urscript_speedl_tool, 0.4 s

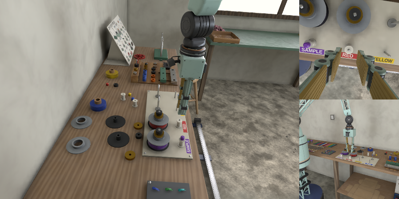R 168 490 710, 0 100 1, 3 -1 100, 38. Base. Camera 610, 3 55 84, 100 -6 0

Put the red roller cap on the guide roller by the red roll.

speedl(in_tool([-0.001, -0.001, -0.162, 0.00, 0.00, 0.00]), a=5)
rq_move(200)
set_base([0.000, 0.000, 0.000])
